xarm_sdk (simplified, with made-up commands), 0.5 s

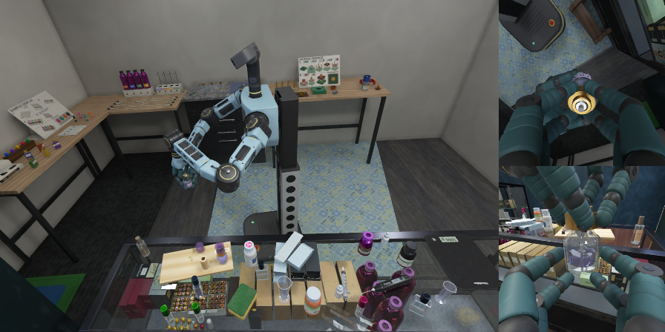R 443 234 993, -17 98 -9, 98 17 0, 39, tips 19 -27 131, 19 29 131, -19 18 131, -19 -18 131. L 442 245 1056, 1 -9 -100, 65 76 -6, 4, tips 20 9 129, 19 -12 130, -19 -12 130, -19 11 130. Base. Camera 161 1226 1786, -3 -81 -59, -99 9 -8
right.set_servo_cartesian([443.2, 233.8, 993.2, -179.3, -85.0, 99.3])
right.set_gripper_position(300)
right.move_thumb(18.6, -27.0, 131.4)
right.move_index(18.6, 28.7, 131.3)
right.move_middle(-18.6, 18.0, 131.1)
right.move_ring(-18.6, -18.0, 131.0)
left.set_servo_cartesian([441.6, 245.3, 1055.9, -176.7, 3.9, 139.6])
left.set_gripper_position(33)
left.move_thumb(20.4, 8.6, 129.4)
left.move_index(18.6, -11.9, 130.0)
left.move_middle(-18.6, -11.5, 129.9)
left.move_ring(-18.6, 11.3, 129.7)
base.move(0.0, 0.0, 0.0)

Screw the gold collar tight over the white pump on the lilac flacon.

right.set_servo_cartesian([443.2, 233.8, 993.2, -180.6, -85.0, 100.7])
right.set_gripper_position(287)
right.move_thumb(18.6, -26.1, 131.3)
right.move_index(18.6, 27.3, 131.7)
right.move_middle(-18.6, 8.9, 131.0)
right.move_ring(-18.6, -8.8, 131.0)
left.set_servo_cartesian([441.5, 245.2, 1056.2, -176.7, 3.9, 139.6])
left.set_gripper_position(4)
left.move_thumb(18.3, -4.0, 123.6)
left.move_index(18.6, 9.6, 118.9)
left.move_middle(-18.6, 9.1, 119.1)
left.move_ring(-18.6, -8.1, 119.8)
base.move(-0.1, 0.0, 0.0)
